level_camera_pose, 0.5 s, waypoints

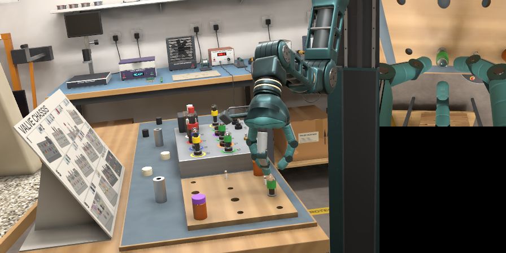R 144 356 919, 0 100 0, 41 0 91, 34, tips 0 -26 152, 22 13 152, -22 13 152. Base. Camera 452, -3 26 96, 99 10 0
R536589480500600500541500591034t500500500i500500500m500500500 B500500500

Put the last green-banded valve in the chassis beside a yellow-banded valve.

R536598479500600500541500591025t500504500i496498500m504498500
